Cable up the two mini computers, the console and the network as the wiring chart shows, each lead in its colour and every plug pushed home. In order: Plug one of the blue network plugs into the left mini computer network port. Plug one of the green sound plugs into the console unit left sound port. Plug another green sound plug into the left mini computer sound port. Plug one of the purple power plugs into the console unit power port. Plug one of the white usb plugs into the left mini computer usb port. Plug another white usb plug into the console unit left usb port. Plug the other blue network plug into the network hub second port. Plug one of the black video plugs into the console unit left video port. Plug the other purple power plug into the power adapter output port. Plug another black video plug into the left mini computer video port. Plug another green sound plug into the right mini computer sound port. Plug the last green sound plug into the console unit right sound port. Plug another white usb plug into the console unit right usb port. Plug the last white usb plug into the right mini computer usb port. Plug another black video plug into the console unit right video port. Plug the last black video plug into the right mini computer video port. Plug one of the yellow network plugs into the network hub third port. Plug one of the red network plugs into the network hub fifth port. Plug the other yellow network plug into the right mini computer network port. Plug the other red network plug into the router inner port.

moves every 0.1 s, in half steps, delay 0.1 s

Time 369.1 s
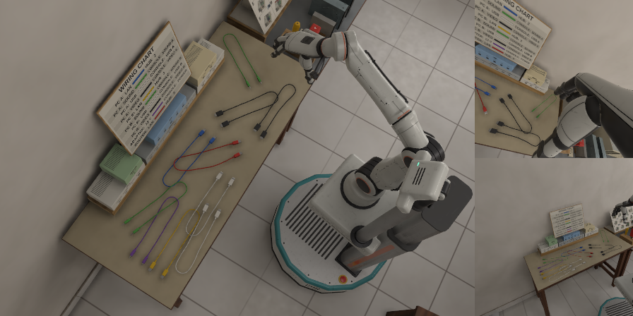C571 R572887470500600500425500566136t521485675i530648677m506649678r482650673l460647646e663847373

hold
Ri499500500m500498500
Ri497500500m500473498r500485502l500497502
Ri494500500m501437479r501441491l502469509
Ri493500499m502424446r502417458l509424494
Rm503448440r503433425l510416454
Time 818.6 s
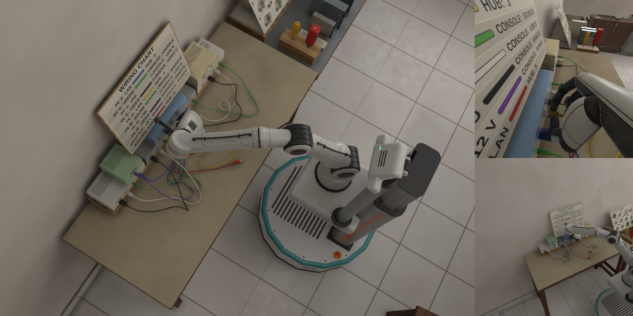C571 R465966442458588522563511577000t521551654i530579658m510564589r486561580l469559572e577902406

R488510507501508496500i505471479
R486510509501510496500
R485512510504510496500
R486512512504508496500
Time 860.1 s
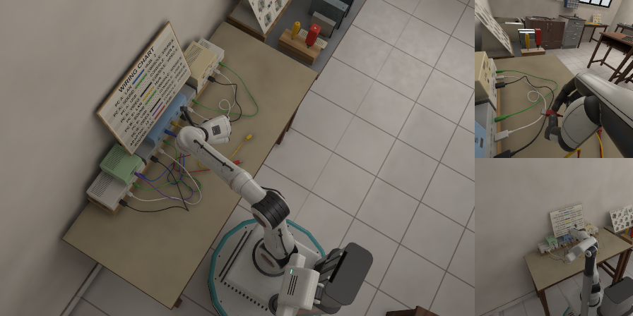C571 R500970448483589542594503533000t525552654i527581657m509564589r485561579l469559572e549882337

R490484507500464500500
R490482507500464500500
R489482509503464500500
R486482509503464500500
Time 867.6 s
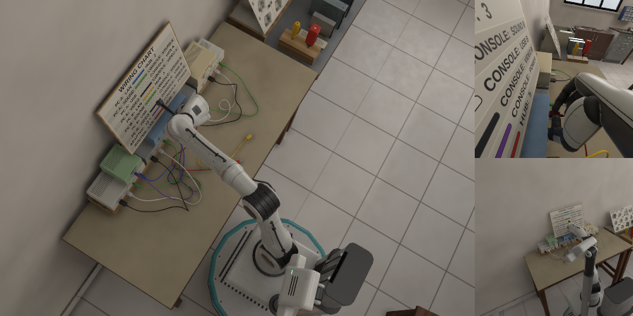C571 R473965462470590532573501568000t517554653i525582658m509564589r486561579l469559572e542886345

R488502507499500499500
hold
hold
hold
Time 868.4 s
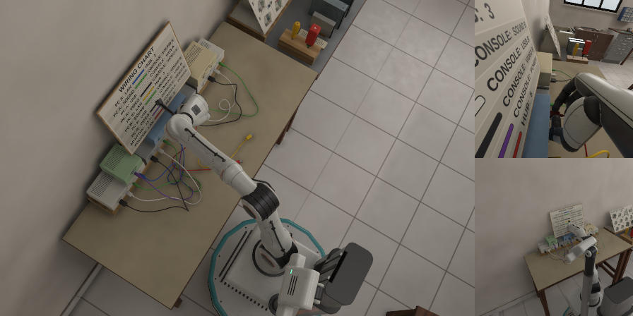C571 R472965462470590532573501568000t517554653i526582658m509564589r486561579l469559572e542886345

R500500497t500498500i499502500
R505502494t500497500i499502500
R511504494500490500500t501494500i499506499m500499503r500499502l500499502
R514506497501480501500t504495501m500499508
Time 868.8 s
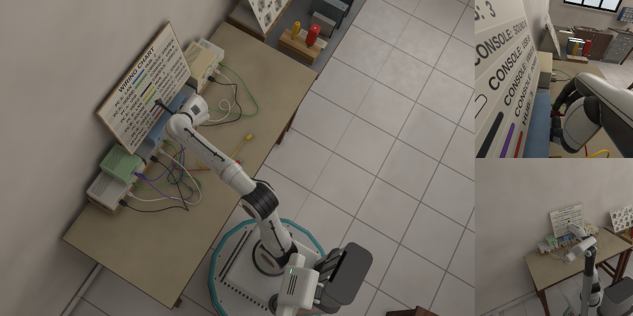C571 R472965462470590531573501568002t517551653i525585658m509564589r486561579l469559572e542886345

R517504499503478503500t505497501i500503499m500499508r500497508l501498507
R517504499503478503500t505498501i500499499m500500509r500498506l501498505
R511502497m500499508
R506498497501496501500m500500503r500500503l501498504
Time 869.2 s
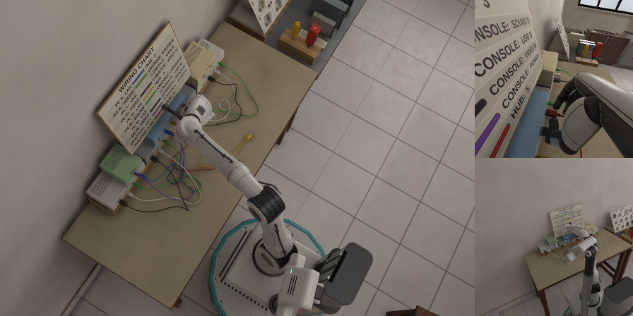C571 R475967462465590527562500579009t522546654i525589657m509563598r486558587l469556578e547884341

Rt501500500m499500503
Rm499500503r500500503l501499503
Rt501503500i501497500r500499505l500501503
Rt501505500i501495500
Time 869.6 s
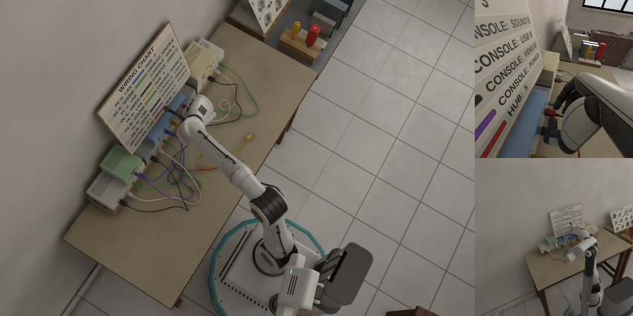C571 R475967461464589527560500580009t524545654i525589656m509562604r486558590l470554582e548883340

Rm500500501
Rt500498500i500495500
Ri500495500
Ri500495500
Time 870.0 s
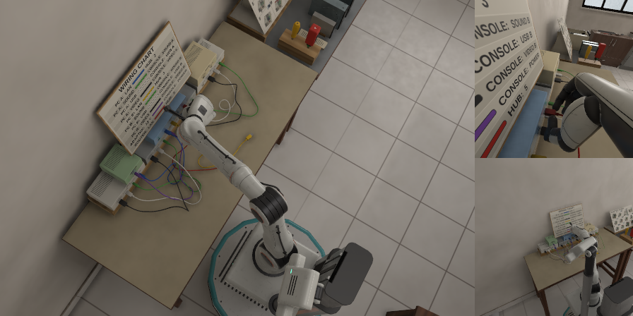C571 R475967461464589527560500580003t525548654i526584657m509561605r486557594l469556584e548883340

Ri501495500
Ri501494499
Rt500502500i500499499
Rt500506499i500497498m500500498r500500498l501500499
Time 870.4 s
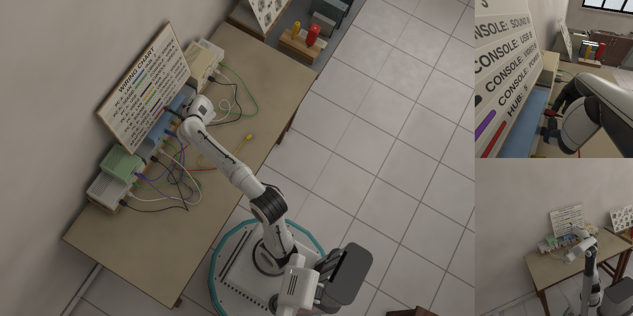C571 R475967462464589527560500580003t524545654i526578657m509561605r486557594l469556584e548883341

Rt501509497i501494496m500499495r500500496l501501496
Rt501509496i501491495r500500496
Rm500500495r500500496l501501496
Rt501509497i502491496m500500495r500500496l501501497
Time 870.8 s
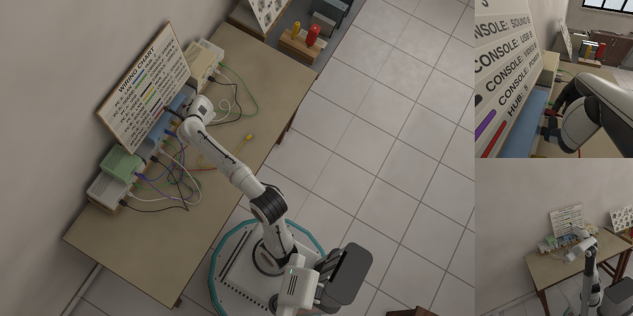C571 R475967461464589527560500580000t524548654i526578656m509561601r486557590l470557581e548883341

Rr500500496l501501497
Rm500500496r500501496l500501497
Rm500500496r499501496l500500497
Ri501491495m500500496r499501496l500501497
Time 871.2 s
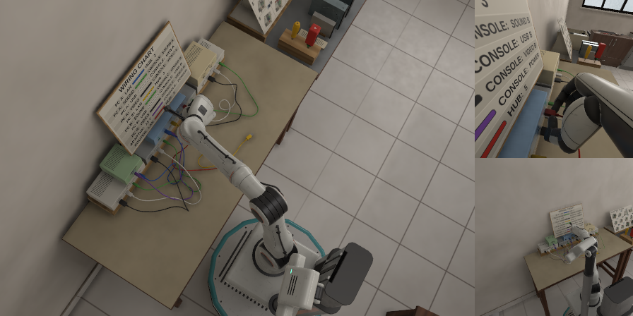C571 R475967461464589527560500580000t524549654i527578657m509561595r486557585l470558576e548883341

Rm500501496r499501496l500501497
hold
Rm500502498r500502498l500501498
R500498500t501512495i502488494
R496498502t503521490i504480488m500501501r500502501l501499501
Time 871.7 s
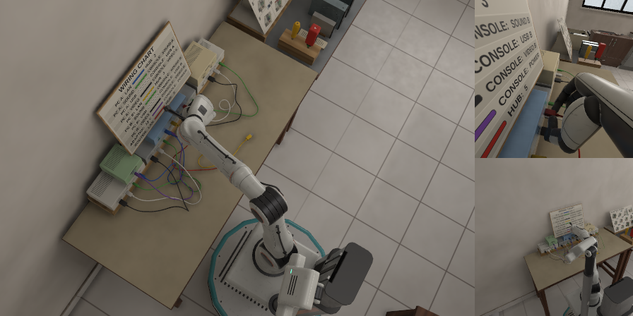C571 R475967461464589527560500580000t524549654i526578657m509562590r486559580l469559573e548883341

R490498505500502500500t504529484i506473481r500501501l501499501
R485498508500508500500t505529484m500501500r499501500
R485498508500512500500i506471481r499501499l500501499
R485498505500512500500r500501498
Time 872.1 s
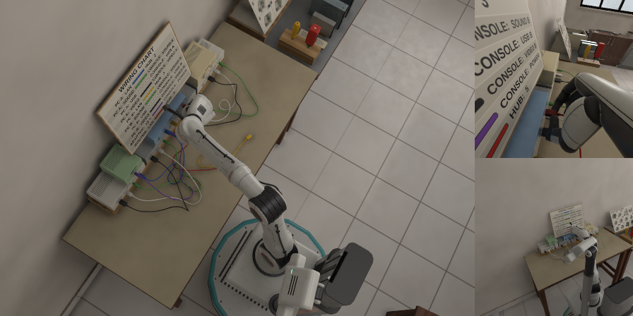C571 R474967462465589528563500578000t522551653i526578656m509564591r486560581l469559573e547884342

R483498506500512500500i506472481m500500499
R483498506499510499500
R483498506500508497500
R483498506501506499500
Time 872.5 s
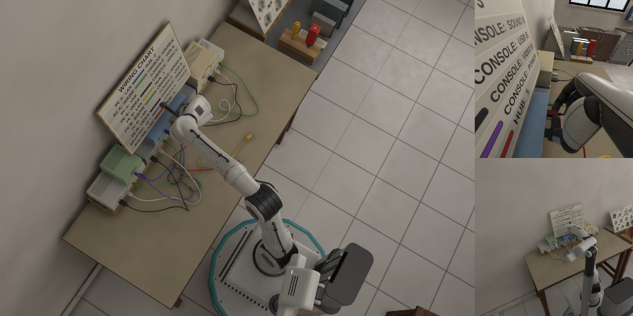C571 R474967463467589531570501571000t518552652i526578657m509564589r486561580l469560572e544885344

R483498506500506500500
hold
R485498508500502497500
hold
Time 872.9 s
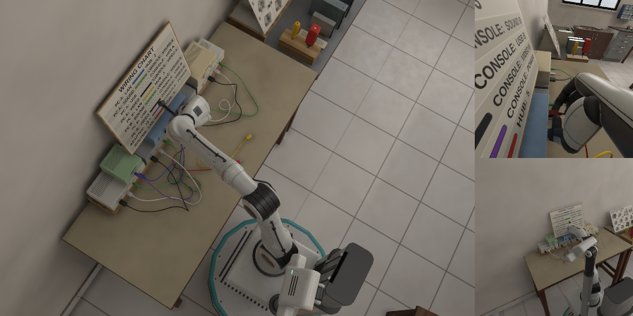C571 R473967463469589533574501567000t517553651i526579657m509564589r486561579l469560572e542886345

hold
hold
R497500500t506513495i503484492
R494498500t501500500i500499500
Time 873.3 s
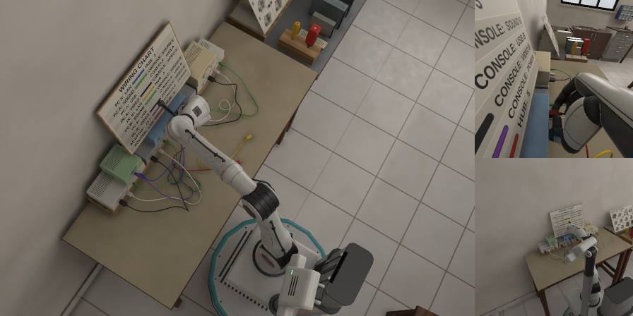C571 R473967463469589534575500567000t516553651i526579657m509564589r486561579l469560572e542886345

Rt500499500i499500500
R494500500t500499499i499501499
R503500497t500499500i500501499
R510496493t500498500i500501499
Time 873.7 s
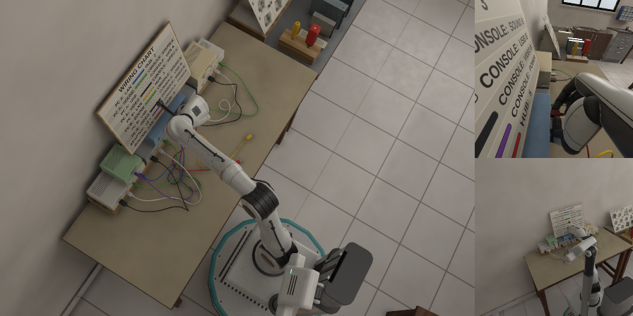C571 R472967463470589533574500567000t516551651i526581658m509564589r486561579l469560572e542886345

R526482484500506500500t503493502i499507499m500499506r500498505l501497503
R542468476500512500500t506492503i499508499m500499508l500498504
R550476473500524500500t506496502m500500508r500496506l501497508
R552500474499534499500t505499501i500502500m500500508r500498507l500499505
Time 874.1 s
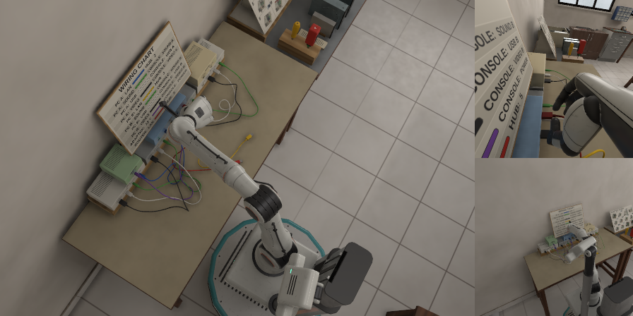C571 R477964460471589535577500564009t519545653i525588656m509563595r486559583l469557575e545884342

R550514476499538499500m500499507r500499506
R549516480499540499500m500499505r500501505l501500502
R549518480499540499500r500500503l501500502
R547518479499540499500m500500502r500500503l501500502
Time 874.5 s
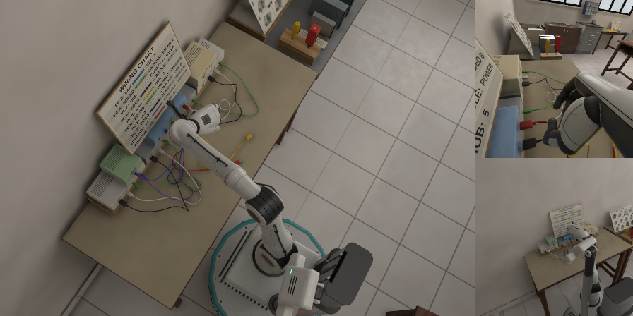C571 R489965456481589541591500541011t524544654i525590656m509562604r486557591l469556581e545884341

R549516480499540499500l500500503
R549514480499540499500t500500501
R548512482499540499500
R546512480499540499500
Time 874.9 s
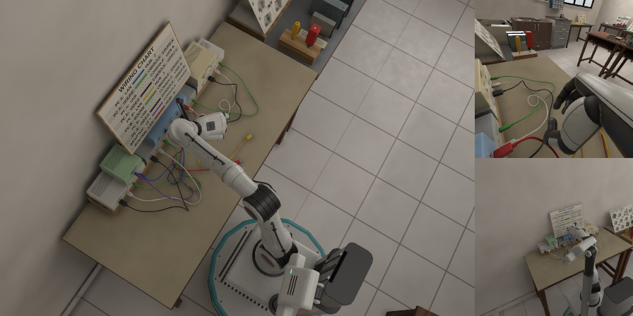C571 R500968452493589545599501513011t524544654i525590656m509562605r486557594l469556584e543886344

R548514482499540499500
R548514482499538499500
R549514480499538499500
R549514480499540499500
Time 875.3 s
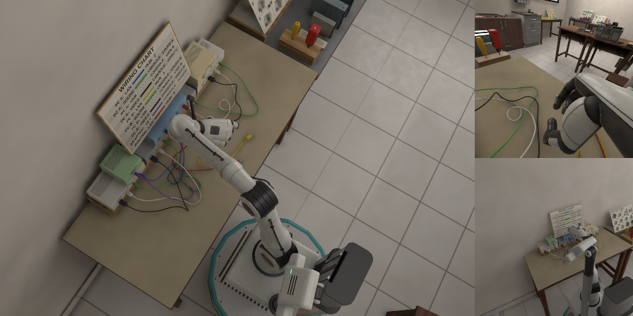C571 R511971448506589545599501484011t524544655i525590656m509562605r486557594l469556584e541887347

R548516482499540499500
R549520483499540499500
R549524483499540499500
R548528482499538499500
